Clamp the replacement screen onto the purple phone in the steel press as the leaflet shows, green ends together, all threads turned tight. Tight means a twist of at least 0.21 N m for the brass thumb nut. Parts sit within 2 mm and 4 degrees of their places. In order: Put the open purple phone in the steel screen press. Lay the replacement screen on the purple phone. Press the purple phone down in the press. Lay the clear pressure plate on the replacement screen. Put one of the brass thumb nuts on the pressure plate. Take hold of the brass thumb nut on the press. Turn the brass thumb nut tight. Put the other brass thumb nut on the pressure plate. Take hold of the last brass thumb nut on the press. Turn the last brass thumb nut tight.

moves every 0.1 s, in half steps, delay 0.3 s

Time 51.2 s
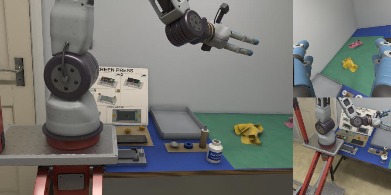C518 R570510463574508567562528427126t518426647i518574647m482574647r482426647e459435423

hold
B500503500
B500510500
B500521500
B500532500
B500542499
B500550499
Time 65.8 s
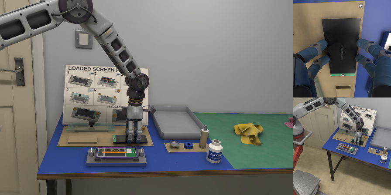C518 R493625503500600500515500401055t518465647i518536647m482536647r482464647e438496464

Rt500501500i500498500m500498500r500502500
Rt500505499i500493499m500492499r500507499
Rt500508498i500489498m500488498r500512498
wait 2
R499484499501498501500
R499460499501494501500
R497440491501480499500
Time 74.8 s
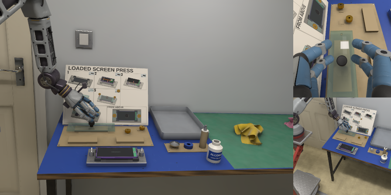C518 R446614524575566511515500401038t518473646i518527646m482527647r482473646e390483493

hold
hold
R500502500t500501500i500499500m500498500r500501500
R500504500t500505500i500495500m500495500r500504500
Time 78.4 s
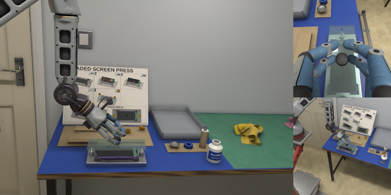C518 R482608466575565510513500401006t518487644i518509642m482518646r482480646e427473454

R500500500
hold
hold
hold
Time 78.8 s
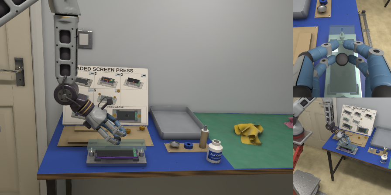C518 R482608466575565510513500401006t518487644i518509642m482518646r482480646e427473454

hold
hold
hold
hold
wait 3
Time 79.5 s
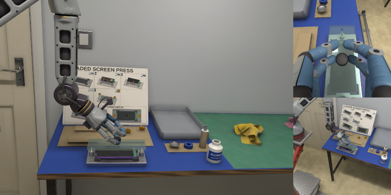C518 R482608466575565510513500401006t518487644i518509642m482518646r482480646e427473454

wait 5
R500502500
R501506499501500501500
R501510499
R501510499500500503500
R500512500
R499510499
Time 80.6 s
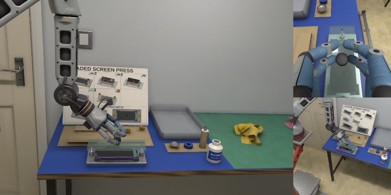C518 R482609466575565510513501401006t518487644i518509642m482518646r482480646e428474454

R499512499
R500510500
R500512500
R500510500
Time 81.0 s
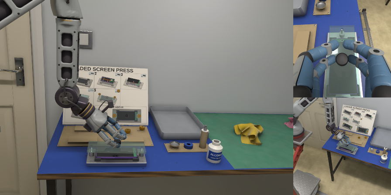C518 R482611466574566510513500401006t518487644i518509642m482518646r482480646e429476455

R500512500
hold
hold
hold
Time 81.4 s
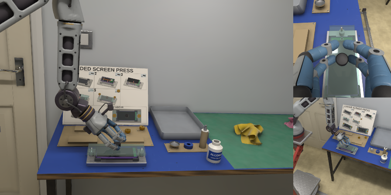C518 R482614465574566510513500401006t518487644i518509642m482518646r482480646e431479456

R500498500m500489496
Rt500497501i500504502m500494498r500507498
R500498500t500490502i500512503m500502500r500498500
R500498500t500486503i500518504m500509501r500493501
Rt500488502m500509501r500492501
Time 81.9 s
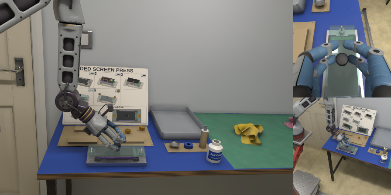C518 R482615466574566510513500401007t518487644i518510643m482519646r482480646e431479456

hold
hold
Rm500501500r500499500
hold
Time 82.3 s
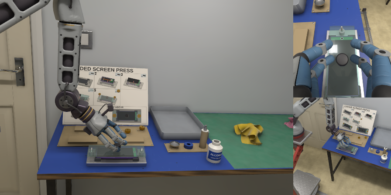C518 R482614466574566510513500401036t518474646i518526646m482526647r482474647e430479456

hold
R501478507497492500500t500502499i500497499m500497499r500503499
R502458517490482501500t500505499i500492498m500491498r500509498
R508460537472458508500t500501500i500498500m500498500r500503500
R511474561454432516500i500502501m500501501r500499501
R516486571447418517500i500504501m500504501r500496501
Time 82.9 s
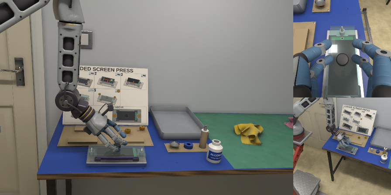C518 R482611467574566512517499401037t518473646i518526646m482527646r482473646e428474454

R516494571446414516500
R516500571449410513500
R514498570452408513500
R514500570455406510500
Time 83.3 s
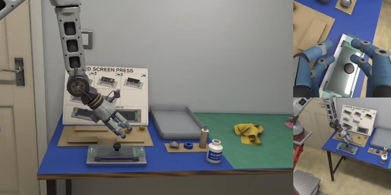C518 R484607479559578521562473426036t518474646i518526647m482526647r482475647e423468451

R514500570459404509500
R514500564463408508500
R513498563466412508500
R511500564469410508500
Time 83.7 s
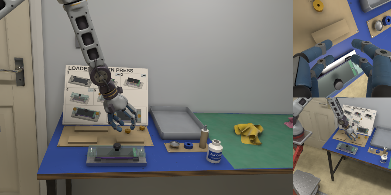C518 R486607492540589523591464483037t518474646i518527646m482526647r482474647e423469452

R511502564472406508500
R511504567472402508500
R513508565472400508500
R511528561474410511500
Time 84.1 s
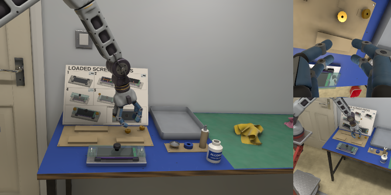C518 R489607507518597518576475560037t518474646i518527646m482527647r482474647e427478460

R510550551477424511500
R506560533486452508500
R501554513494480503500
R501534501
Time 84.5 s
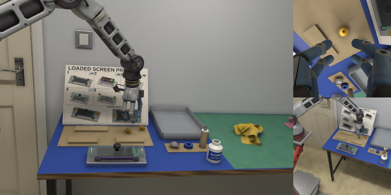C518 R491611520503600505521495598037t518474646i518527646m482527647r482474647e432494470

R499514501
hold
hold
R499514499
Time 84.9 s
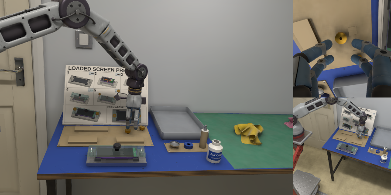C518 R491621523500600500506500600037t518474646i518527646m482527647r482474647e433501473

R499526496
R499532496
R499524499
R500516500
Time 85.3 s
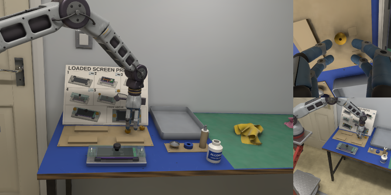C518 R491622522500600500507500600037t518474646i518527646m482527647r482474647e434503474

R500506500
hold
R500500500499500501500
hold
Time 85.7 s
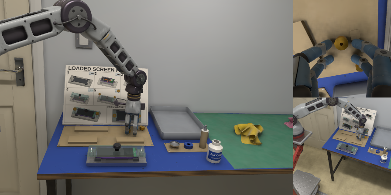C518 R491627522500600500507500600037t518474646i518527646m482527647r482474647e435505474

hold
R500500500t500501500i500499500m500498500r500502500
R500502500t500505500i500495500m500495500r500505500
Rt500508500i500492500m500491500r500509500
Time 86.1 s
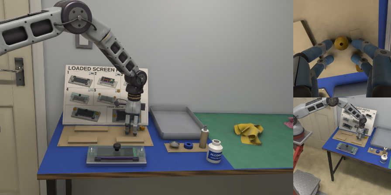C518 R491627522500600500507500600037t518474646i518527646m482527647r482474647e435505474

Rt500510500i500489500m500489500r500510500
Rt500502500i500495499m500495499r500505499
Rt500508497i500487495m500488495r500512495
Rt500514494i500478491m500481491r500519491
Rt500518492i500475489m500479490r500522490
